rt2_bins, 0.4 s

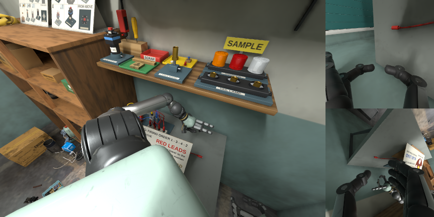R 415 -7 192, 9 74 -67, -98 20 8, 40, tips 0 -30 145, 23 28 147, 0 28 147, -23 28 147. L 517 361 171, 48 -51 -71, -33 65 -69, 20, tips 0 20 129, 23 -103 129, 0 -19 131, -23 -103 129. Base. Head 61 43. Camera 94 74 810, 35 64 -68, 88 -48 0

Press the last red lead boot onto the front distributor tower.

0 128 128 128 128 128 128 174 128 128 128 128 128 128 128 128 128 128 128 128 138 104 106 160 125 78 214 128 128 128 128 128 128 128 128 128 128 128 128 128 128 128 128 128
